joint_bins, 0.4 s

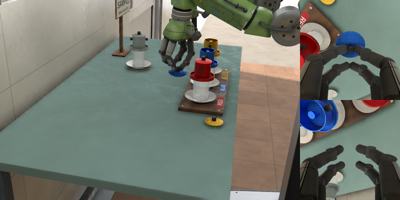R joints -19 -29 61 87 110 154 76, 410 -110 190, 9 -6 -99, 57 82 0, 22, tips 18 -19 147, 18 19 147, -18 19 146, -18 -19 147. L joints -13 -24 60 80 129 142 -7, 440 96 172, 7 -9 -99, 83 56 1, 10, tips 18 13 146, 18 -12 145, -18 -7 143, -18 7 144. Torso joints 808. Base. Camera 496 1211 557, 2 -91 -42, -100 -3 2

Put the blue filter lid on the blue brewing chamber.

185 146 113 120 153 105 94 44 128 128 128 128 128 128 128 128 128 128 128 128 76 128 146 126 99 157 155 0 128 128 128 128 128 128 128 128 128 128 128 128 128 128 128 128
